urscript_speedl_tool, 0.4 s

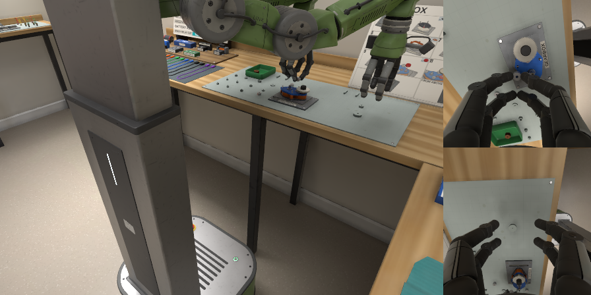R 413 297 716, 0 100 0, -65 0 -76, 59, tips 18 -38 147, 18 38 146, -18 38 146, -18 -38 147. L 237 319 908, 0 100 0, -87 0 -50, 11, tips 18 13 146, 18 -14 147, -18 -7 144, -18 8 145. Base. Camera 1246, -1 55 83, 100 2 0

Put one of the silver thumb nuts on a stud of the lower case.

speedl(in_tool([0.000, 0.000, 0.000, 0.00, 0.00, 0.00]), a=5) # right
rq_move(135) # right
set_thumb([0.000, 0.000, 0.000]) # right
set_index([0.000, 0.000, 0.000]) # right
set_middle([0.000, 0.000, 0.000]) # right
set_ring([0.000, 0.000, 0.000]) # right
speedl(in_tool([0.021, 0.002, 0.030, 0.00, 0.00, 0.00]), a=5) # left
rq_move(255) # left
set_thumb([0.000, 0.000, 0.000]) # left
set_index([0.000, 0.000, 0.000]) # left
set_middle([0.000, 0.000, 0.000]) # left
set_ring([0.000, 0.000, 0.000]) # left
set_base([0.000, 0.000, 0.000])
